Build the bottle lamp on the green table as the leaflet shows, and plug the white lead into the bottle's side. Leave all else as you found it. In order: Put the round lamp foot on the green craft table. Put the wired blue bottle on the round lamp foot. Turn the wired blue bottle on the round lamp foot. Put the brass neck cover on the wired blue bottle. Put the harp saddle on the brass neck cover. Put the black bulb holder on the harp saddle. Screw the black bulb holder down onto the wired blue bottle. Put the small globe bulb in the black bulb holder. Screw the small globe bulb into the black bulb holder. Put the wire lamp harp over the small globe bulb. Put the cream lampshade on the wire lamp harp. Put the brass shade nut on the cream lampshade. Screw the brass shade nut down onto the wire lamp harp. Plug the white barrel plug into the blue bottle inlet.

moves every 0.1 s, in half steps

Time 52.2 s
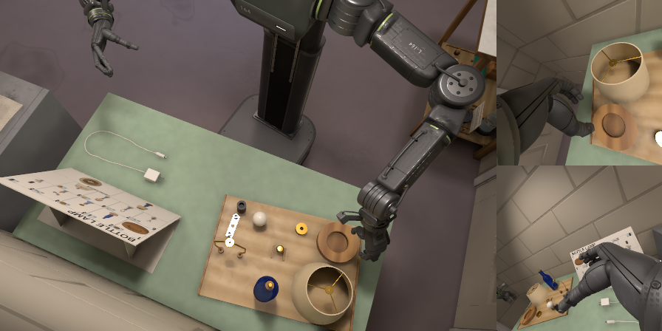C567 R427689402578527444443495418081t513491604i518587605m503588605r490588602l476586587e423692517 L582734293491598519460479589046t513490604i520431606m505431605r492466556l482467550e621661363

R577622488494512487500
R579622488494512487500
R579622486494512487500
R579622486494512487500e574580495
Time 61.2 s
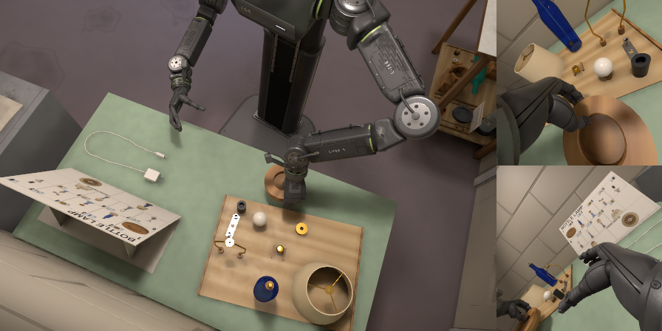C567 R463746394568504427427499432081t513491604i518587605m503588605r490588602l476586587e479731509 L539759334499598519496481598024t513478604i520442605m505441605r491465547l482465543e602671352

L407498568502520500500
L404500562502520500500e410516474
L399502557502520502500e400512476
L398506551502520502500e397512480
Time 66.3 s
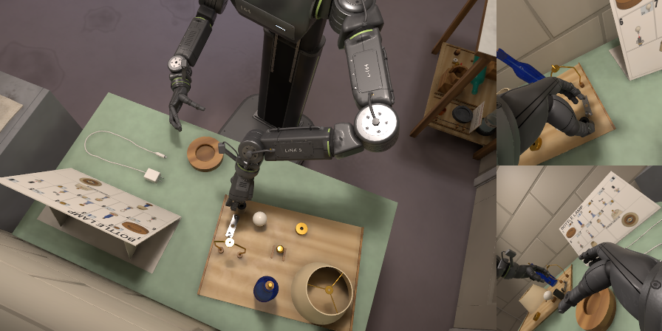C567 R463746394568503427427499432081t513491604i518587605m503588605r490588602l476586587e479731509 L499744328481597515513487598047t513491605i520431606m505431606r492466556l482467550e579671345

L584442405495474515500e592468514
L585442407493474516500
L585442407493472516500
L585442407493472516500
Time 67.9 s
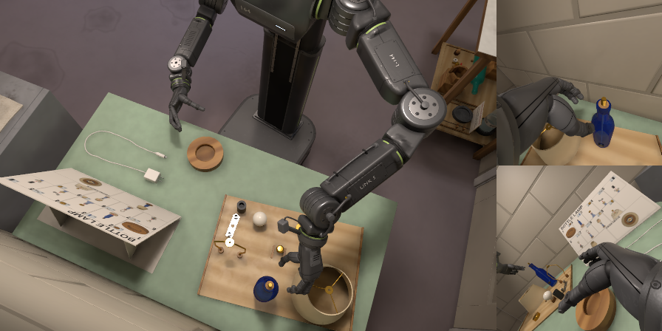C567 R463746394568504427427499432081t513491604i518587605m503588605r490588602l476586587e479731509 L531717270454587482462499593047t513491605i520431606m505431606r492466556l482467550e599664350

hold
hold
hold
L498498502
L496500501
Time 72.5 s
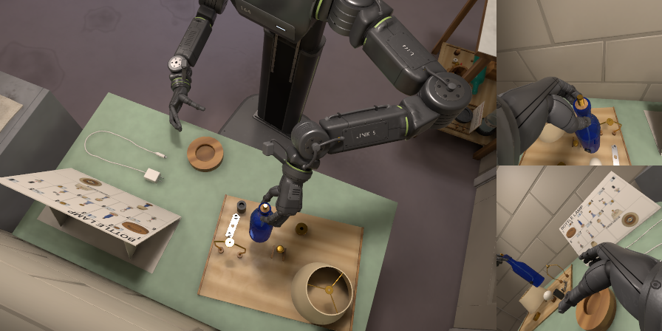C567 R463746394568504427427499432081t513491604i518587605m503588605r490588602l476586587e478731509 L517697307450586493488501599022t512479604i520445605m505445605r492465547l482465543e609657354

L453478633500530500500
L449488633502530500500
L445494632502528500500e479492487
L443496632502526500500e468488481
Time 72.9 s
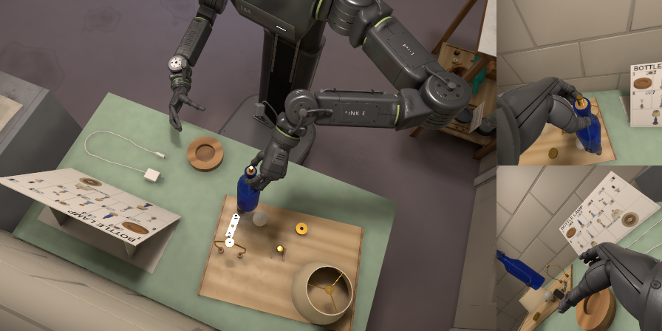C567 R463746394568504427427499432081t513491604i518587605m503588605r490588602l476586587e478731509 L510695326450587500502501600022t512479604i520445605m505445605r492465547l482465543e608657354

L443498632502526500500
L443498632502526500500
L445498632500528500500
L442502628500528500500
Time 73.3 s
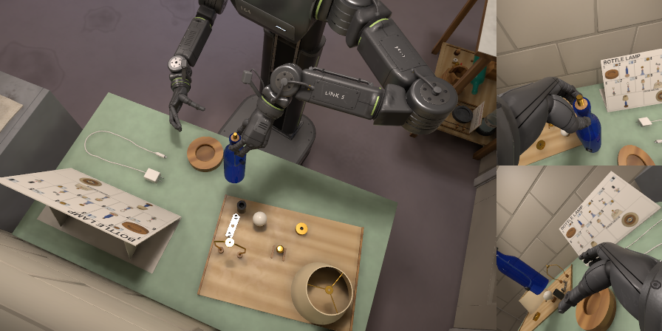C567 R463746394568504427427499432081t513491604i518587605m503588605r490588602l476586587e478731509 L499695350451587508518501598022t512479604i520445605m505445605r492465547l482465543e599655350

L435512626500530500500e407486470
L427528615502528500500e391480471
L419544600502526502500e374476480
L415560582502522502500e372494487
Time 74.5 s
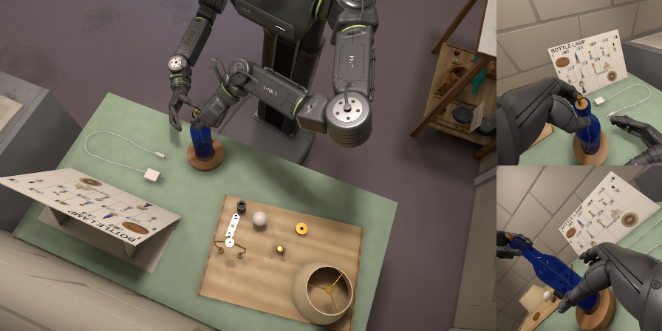C567 R463746394568503427427499432081t513491604i518587605m503588605r490588602l476586587e478731509 L473718377454586522543500590022t512479604i520445605m505445605r492465547l482465543e561662345

hold
hold
hold
hold
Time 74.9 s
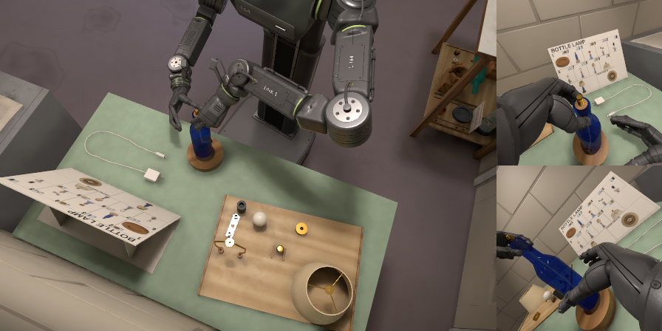C567 R463746395568503427427499432081t513491604i518587605m503588605r490588602l476586587e478731509 L473718377454586522543500590022t512479604i520445605m505445605r492465547l482465543e561662345

L504498499
hold
hold
hold
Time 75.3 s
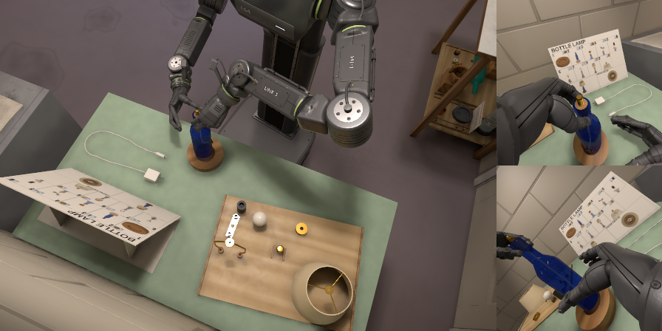C567 R463746394568503427427499432081t513491604i518587605m503588605r490588602l476586587e478731509 L473719377455586522543500590022t512479604i520445605m505445605r492465547l482465543e561662344

L502496502
hold
hold
L502498500500500498500
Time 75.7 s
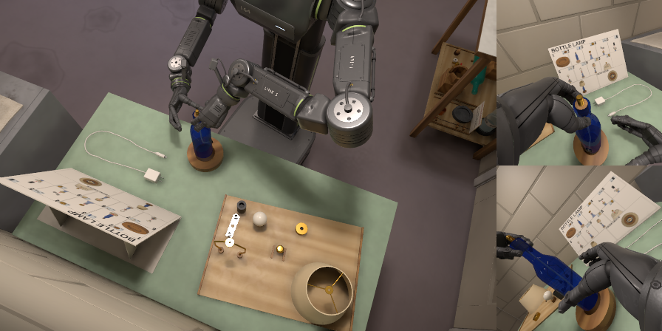C567 R463746394568503427427499432081t513491604i518587605m503588605r490588602l476586587e478731509 L473719377455586522543500590022t512479604i520445605m505445605r492465547l482465543e561662344

L502502498499500496500
L499506496
L499510496499500496500
L500510498
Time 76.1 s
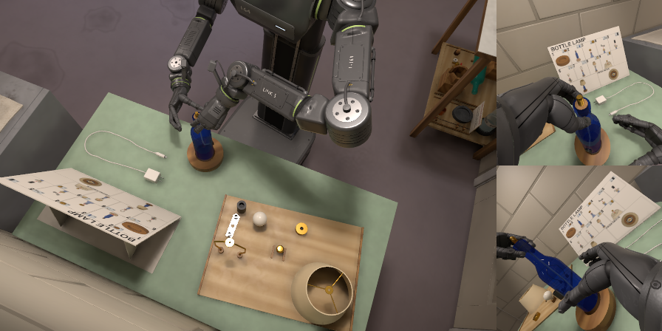C567 R463746394568503427427499432081t513491604i518587605m503588605r490588602l476586587e478731509 L473720376457587521543499590022t512479604i520445605m505445605r492465547l482465543e561662345

L502512500
L502512502
L502512502
L502510502
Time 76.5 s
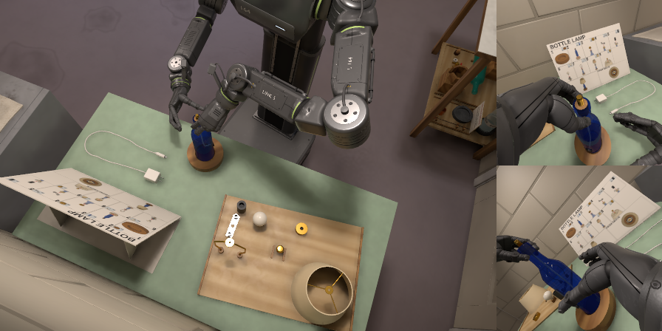C567 R463746394568503427427499432081t513491604i518587605m503588605r490588602l476586587e478731509 L473723376457588522543499590022t512479604i520445605m505445605r492465547l482465543e560664345

L502510502
L502510502
L502512502
L502510502
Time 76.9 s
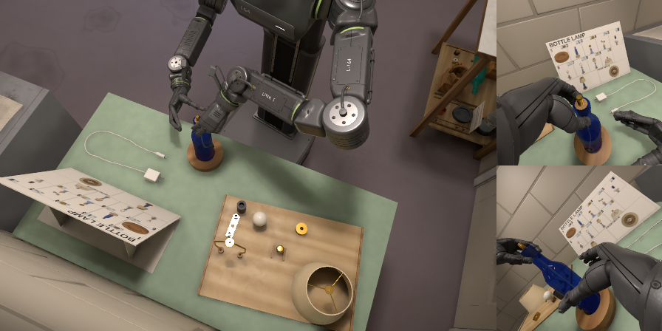C567 R463746394568503427427499432081t513491604i518587605m503588605r490588602l476586587e478731509 L473725376457588521543499590022t512479604i520445605m505445605r492465547l482465543e560665345

hold
L502496502
hold
hold
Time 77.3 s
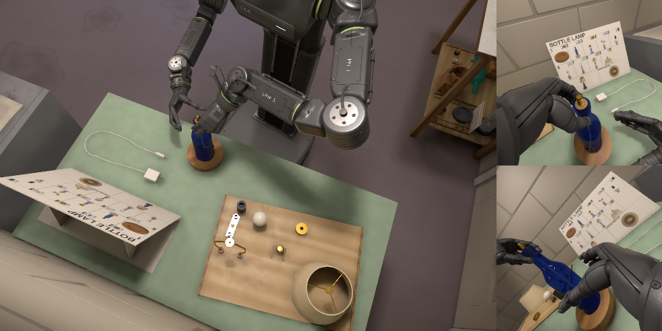C567 R463746394568503427427499432081t513491604i518587605m503588605r490588602l476586587e479731509 L473725376457588521543499590022t513479604i520445605m505445605r492465547l482465543e560666345

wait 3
L500500502t502477493i498513496m500511496
Lt501490498i499506499m500505499
Lt500501500i500499500m500499500
Lt500501500i500499500
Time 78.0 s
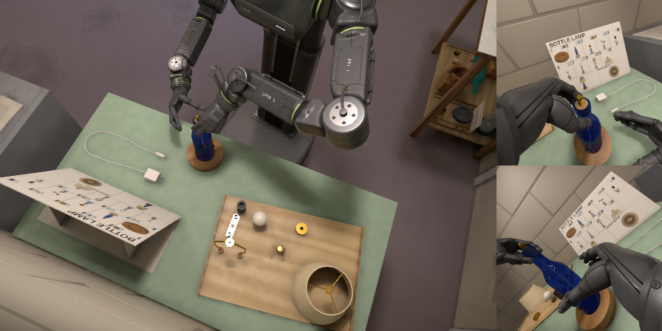C567 R463746395568503427427499432081t513491604i518587605m503588605r490588602l476586587e478731509 L473725376457588521543499590025t512481605i520444606m505444606r492465547l482465543e560666345

Lt500501500i500498500m500498500
Lt500501500i500498500m500498500
Lt500504500i500495500m500495500
Lt500508500i500490500m500489500r500502502l500501501
Lm500491500r500501505l500502504
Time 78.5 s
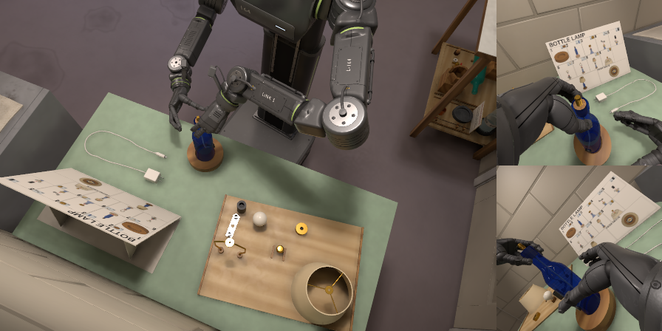C567 R463746394568503427427499432081t513491604i518587605m503588605r490588602l476586587e478731509 L473725376457588521543499590031t512484605i520440606m505440606r492465547l482465543e560666345

Lt500504500
Lm501499500r500500503l501501505
L502498502r500500502
Ll501500503
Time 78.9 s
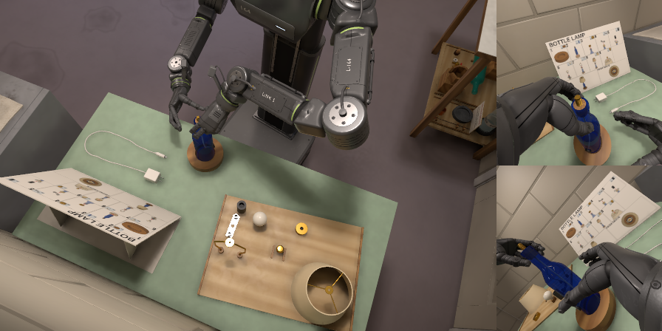C567 R463746395568503427427499432081t513491604i518587605m503588605r490588602l476586587e478731509 L473725376457588521543499590044t512489605i520432606m505432606r492466552l482467548e560666345

L502498502500508500500r500500502
L500498500500518500500
L500498500500530500500r500500502
L500498498500538500500
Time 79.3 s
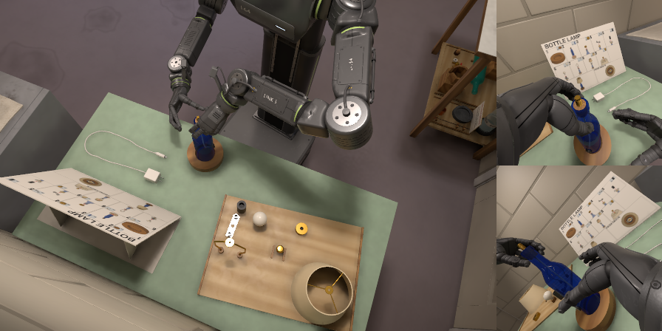C567 R463746395568503427427499432081t513491604i518587605m503588605r490588602l476586587e478731509 L473725376459588525551499586044t512489605i520432606m506432606r492466554l482467550e562665344

L500500500500544500500e526474497
L500500498500544500500
L498498498500544500500
L498498498500544500500
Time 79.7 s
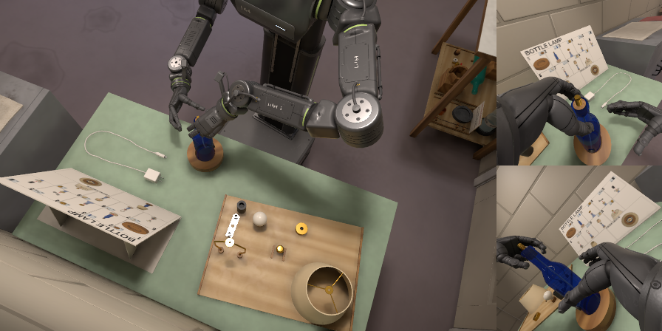C567 R463746394568503427427499432081t513491604i518587605m503588605r490588602l476586587e479731509 L473725376467588534570499571044t512489605i520432606m506432606r492466555l482467550e566660344

L498498500500546500500
L498498500500546502500
L498498500500546502500e479438506
L498498500500544500500
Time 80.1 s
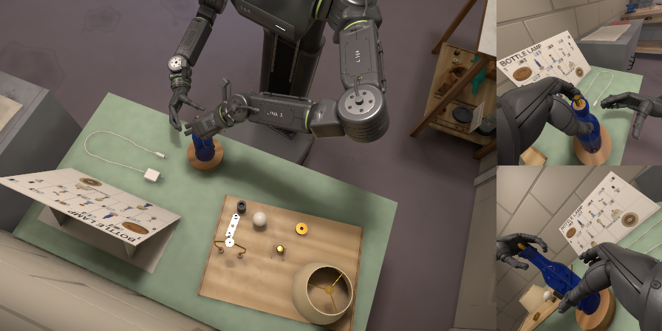C567 R463746394568503427427499432081t513491604i518587605m503588605r490588602l476586587e479731509 L473725376477588542587499550044t512489605i520432606m506432606r492466555l482467550e566654344

L498498500500544500500
L496498501500544500500
L496496499500544502500
L495494497498544502500e422428541
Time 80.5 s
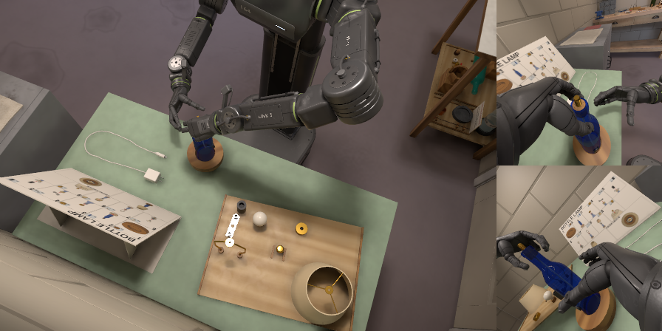C567 R463746394568503427427499432081t513491604i518587605m503588605r490588602l476586587e479731509 L472725376488588547597499526044t512489605i520432606m506432606r492466555l482467550e555639348

L498496498500544500500e441458531
L500498500500544498500e455486520
L502500502499546496500
L502500502500546498500e463506511
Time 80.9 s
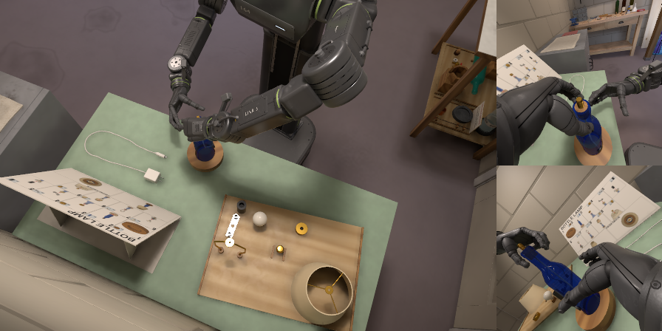C567 R463746395568503427427499432081t513491604i518587605m503588605r490588602l476586587e478731509 L472725376500588548600500501044t512489605i520432606m506432606r492466555l482467550e546634353

L500500502500546498500
L498500502500544500500e472520503
L498500502500544500500e476526500
L498500502500544500500e477534498
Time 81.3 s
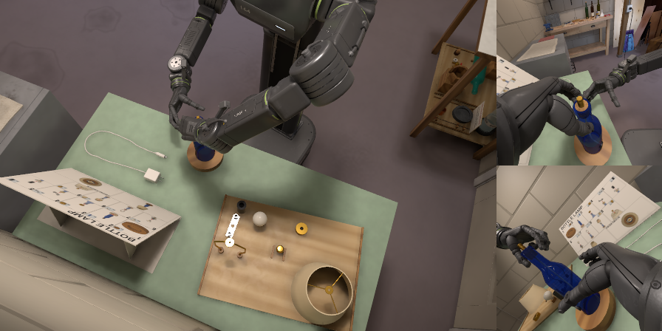C567 R463746395568503427427499432081t513491604i518587605m503588605r490588602l476586587e479731509 L472725376513588546597499475044t512489605i520432606m506432606r492466555l482467550e541636354

L498500502500544500500
L499500504500544500500e478536500
L498498502500542500500e484536499
L499498504500536500500
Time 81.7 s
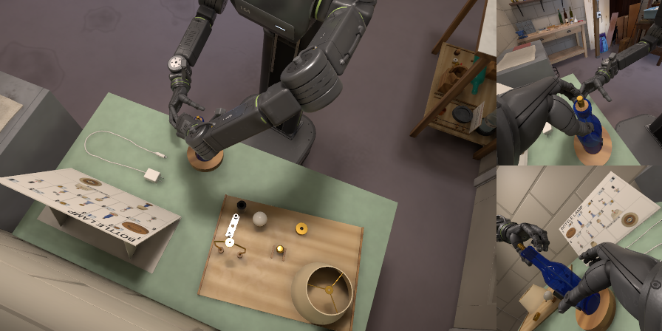C567 R463746395568503427427499432081t513491604i518587605m503588605r490588602l476586587e479731509 L472725376524588542587499451044t512489605i520432606m506432606r492466555l482467550e537642354

L500500502500526500500e490526500
hold
hold
hold
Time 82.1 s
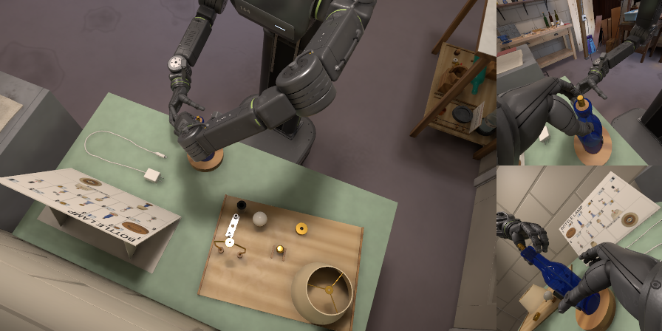C567 R463746395568503427427499432081t513491604i518587605m503588605r490588602l476586587e479731509 L471725376529588539581499442044t512489605i520432606m506432606r492466555l482467550e536645354

L502498502
Lt500498500i500502500m500502500
Lt500495500i500506500m500506500
hold
Lt500495500i500506500m500506500
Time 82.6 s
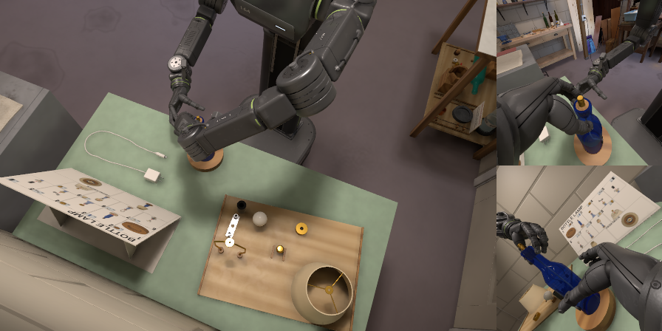C567 R463746395568503427427499432081t513491604i518587605m503588605r490588602l476586587e479731509 L472725376529588539581499442038t512487605i520436606m506436606r492466555l482467550e536645354

Lt500495500i500507500m500506500
Lt500501500i500507500m500506500
Lt500501500i500507500m500506500
Li500507500m500506500
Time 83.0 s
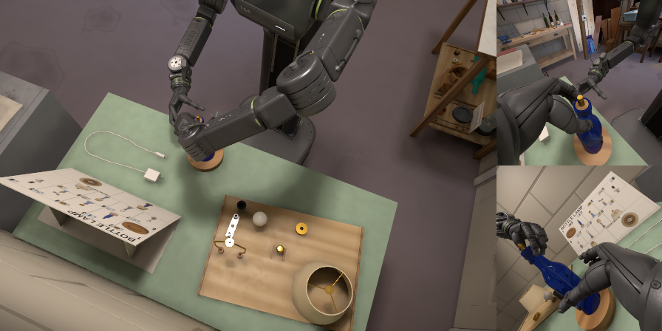C567 R463746395568503427427499432081t513491604i518587605m503588605r490588602l476586587e479731509 L472725376529588539581499442028t512485605i520445606m506444606r492466555l482467550e536645354

Li500507500m500506500
Li499502499m500506499
Lt501488498i499505498m499503498
Lt502477494i498509496m499506496r500500498l500500498
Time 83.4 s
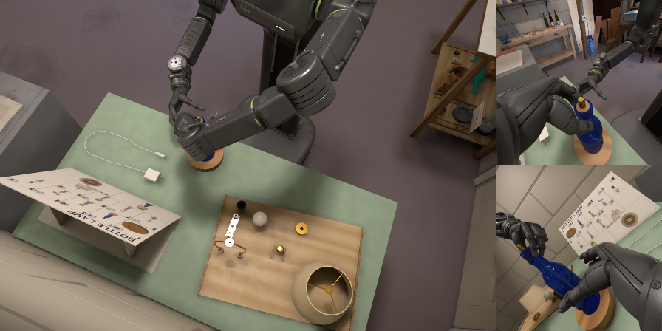C567 R463746395568503427427499432081t513491604i518587605m503588605r490588602l476586587e479731509 L471725376529588539581499442025t512486605i520449606m506448606r492466555l482467550e536645354

Lt503468490i498513495m499511494
L502498502500492500500t503471491i497514494r500500498e511504494
L504498499500484500500i497516494m500513494r500500498l500500498e526506487
L504498499500474500500r500500498e537508481
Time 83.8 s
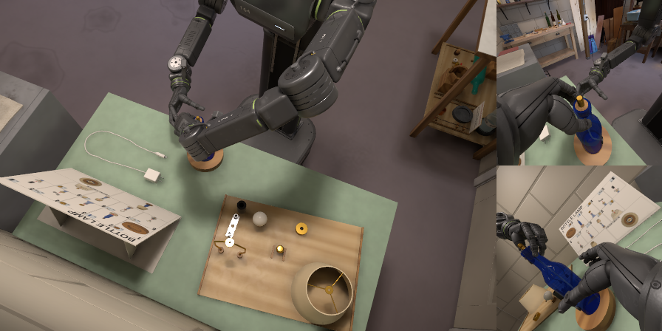C567 R462746395568503427427499432081t513491604i518587605m503588605r490588602l476586587e478731509 L471725376527588540583499445022t512483604i520448606m505448605r492466553l482467548e537645353

L506498499500466500500r500500498l500500498
L504498499500462500500e547500481
L506498499500460500500r499500498l500499498e547504481
L506498499500460500500
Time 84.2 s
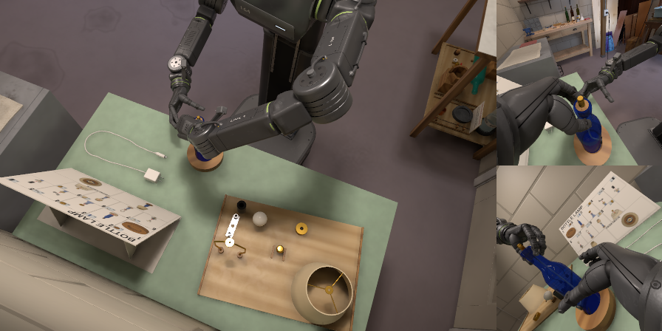C567 R463746395568503427427499432081t513491604i518587605m503588605r490588602l476586587e479731509 L472725376520588544592499460022t511483604i521449606m506448605r492466551l482467546e545645350

L506498501500460502500
L504498501500458502500t505472491r500499498l500499498
L504500501500458500500
L504500501500458500500
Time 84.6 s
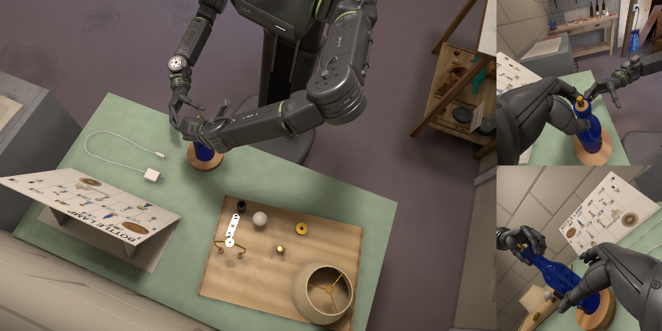C567 R463746395568503427427499432081t513491604i518587605m503588605r490588602l476586587e479731509 L472725376508588548599499485022t510482604i521449606m506447605r491465548l482465543e550643349

L506500501500460500500t507472491m498514493r500499499
L506500501500460500500
L506498501500460500500
L504500501500460500500
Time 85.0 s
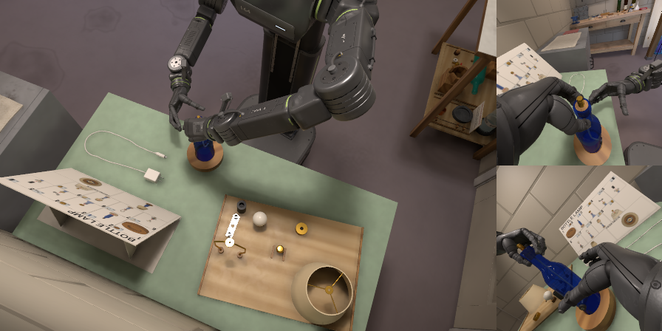C567 R463746395568503427427499432081t513491604i518587605m503588605r490588602l476586587e479731509 L472725376497588548600499509022t511483604i521449606m505447605r492465547l482465543e553639349

L504500501498460500500
L505500503498460500500
L507500503500460500500
L507498503500458500500
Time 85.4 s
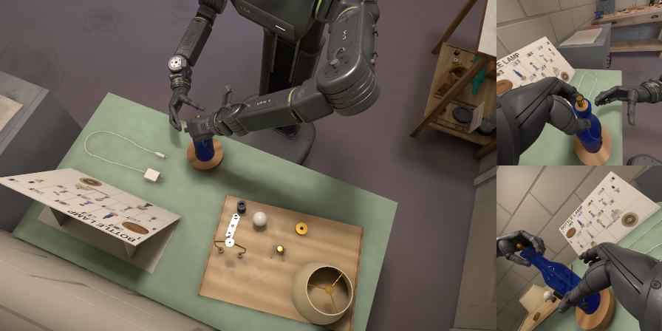C567 R463746395568503427427499432081t513491604i518587605m503588605r490588602l476586587e479731509 L472725376486588546595499531022t511483604i521449606m505447605r492464547l482465543e554636350

L505500503500458500500t508472491m499514494r500499499e504500499
L505500503500460500500
L505500503500460500500e514520489
L505500503500460500500
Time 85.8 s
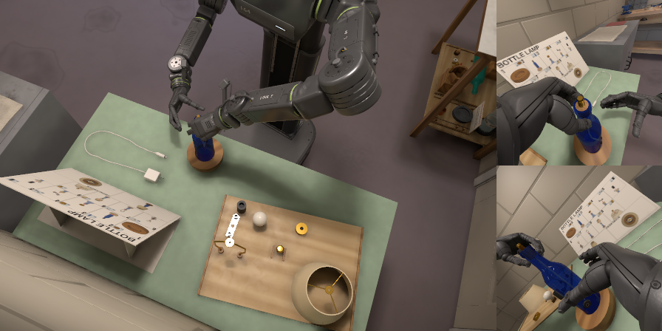C567 R463746395568503427427499432081t513491604i518587605m503588605r490588602l476586587e478731509 L472725376475588541585499552022t512483604i521449606m504448605r492464547l482465543e555637349

L507500503500460500500e514534487
L505500503500460500500e514540485
L505498505500458500500e512546486
L505500505500458500500e502552489
